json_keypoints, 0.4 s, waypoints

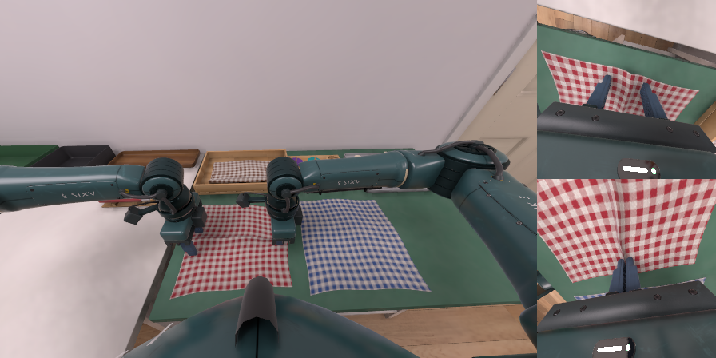R 357 -43 13, 0 -1 -100, 100 0 0, 2. L 360 173 15, 0 0 -100, 100 0 0, 50. Base. Camera 113 -4 436, 75 -3 -66, -4 -100 0
{"right": {"points": [356.1, -42.3, 133.2, 345.6, -43.1, 13.2, 367.6, -43.0, 13.3]}, "left": {"points": [360.1, 172.5, 135.3, 395.7, 173.0, 15.4, 325.3, 173.3, 15.2]}, "base": [0.0, 0.0, 0.000]}

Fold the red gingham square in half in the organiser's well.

{"right": {"points": [355.9, -42.9, 130.2, 346.3, -44.0, 10.2, 366.3, -43.9, 10.2]}, "left": {"points": [360.0, 172.2, 131.3, 390.6, 172.6, 11.4, 330.2, 172.9, 11.2]}}
